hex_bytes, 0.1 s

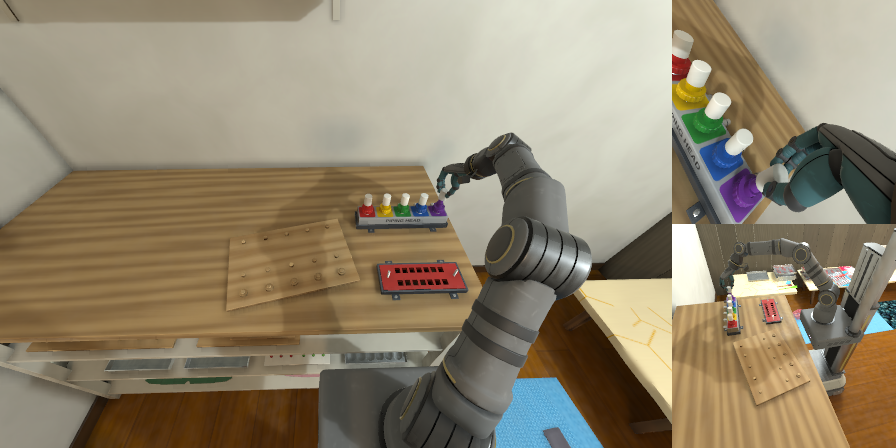R 323 462 585, -2 100 1, -30 -2 95, 14, tips 13 25 104, 21 51 106, 6 51 104. Base. Camera 584, 0 72 70, 100 0 0

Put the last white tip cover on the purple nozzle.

804800829800800800FF1800800800800800800800800800800800800
